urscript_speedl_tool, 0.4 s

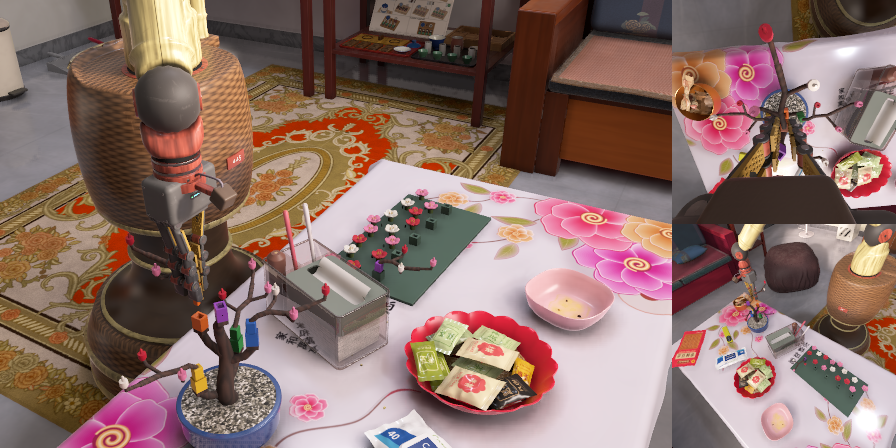R -211 592 833, 0 100 1, 54 -1 84, 12. Base. Camera 855, -1 51 86, 100 1 0

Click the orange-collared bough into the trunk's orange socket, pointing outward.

speedl(in_tool([0.002, 0.004, 0.000, 0.00, 0.00, 0.00]), a=5)
rq_move(255)
set_base([0.000, 0.000, 0.000])
